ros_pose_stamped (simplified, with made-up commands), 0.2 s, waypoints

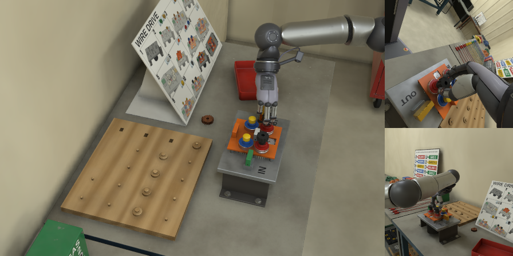R 437 -267 157, 0 -1 -100, -4 100 -1, 21, tips 12 23 104, 20 56 105, 5 56 105, -8 36 47. Base. Camera 534 732 1075, 7 -71 -70, -99 -10 1
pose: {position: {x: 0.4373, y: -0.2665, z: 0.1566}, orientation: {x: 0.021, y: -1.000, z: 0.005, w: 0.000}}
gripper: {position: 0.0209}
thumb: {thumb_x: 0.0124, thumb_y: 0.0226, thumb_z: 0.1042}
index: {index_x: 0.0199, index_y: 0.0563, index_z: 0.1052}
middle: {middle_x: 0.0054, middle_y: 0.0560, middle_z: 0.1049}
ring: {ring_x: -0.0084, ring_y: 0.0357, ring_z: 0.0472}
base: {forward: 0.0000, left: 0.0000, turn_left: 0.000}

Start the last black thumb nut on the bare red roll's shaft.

pose: {position: {x: 0.4364, y: -0.2655, z: 0.1560}, orientation: {x: -0.244, y: -0.970, z: 0.000, w: -0.001}}
gripper: {position: 0.0060}
thumb: {thumb_x: 0.0158, thumb_y: 0.0406, thumb_z: 0.0984}
index: {index_x: 0.0191, index_y: 0.0475, index_z: 0.1023}
middle: {middle_x: 0.0053, middle_y: 0.0496, middle_z: 0.1028}
ring: {ring_x: -0.0083, ring_y: 0.0358, ring_z: 0.0471}
base: {forward: -0.0001, left: 0.0000, turn_left: 0.000}
